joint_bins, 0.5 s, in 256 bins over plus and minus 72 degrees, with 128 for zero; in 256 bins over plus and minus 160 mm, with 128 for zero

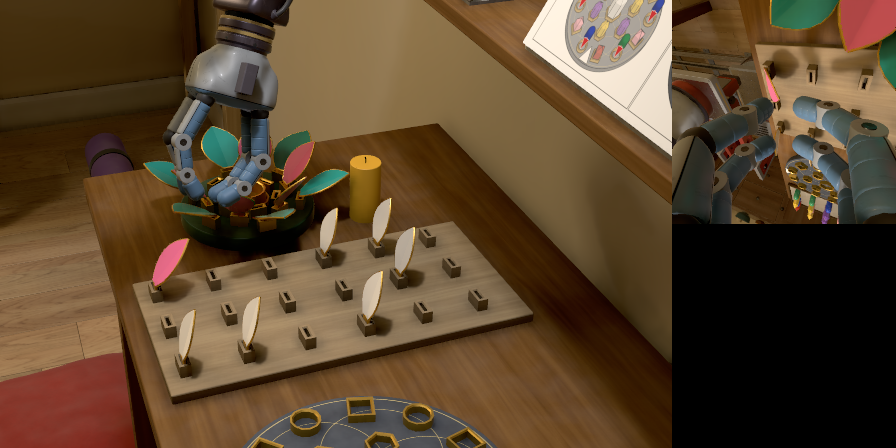R joints 61 34 82 -6 95 32, 540 -448 127, -34 38 -86, -9 -92 -38, 15, tips 18 -16 147, 18 15 147, -18 15 147, -18 -15 147. Torso joints 198. Base. Camera -420 -248 678, 80 -29 -52, -34 -94 0

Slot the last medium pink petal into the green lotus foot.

121 135 129 114 134 106 30 128 128 128 128 128 128 128 128 128 128 128 128 128 128 128 128
